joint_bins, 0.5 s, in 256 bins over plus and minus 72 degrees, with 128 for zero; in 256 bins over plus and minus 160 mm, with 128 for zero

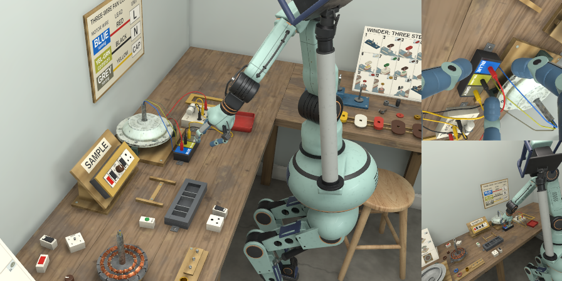R joints -53 -4 129 -52 43 92, 311 242 948, 48 -4 -88, 87 -3 48, 44, tips 0 -30 147, 26 15 147, -26 15 147. Torso joints 158. Base. Camera -77 1568 1894, 22 -79 -57, -96 -29 3

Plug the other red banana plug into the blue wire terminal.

128 127 127 132 128 122 81 128 128 128 128 128 128 128 128 128 128 128 128 128
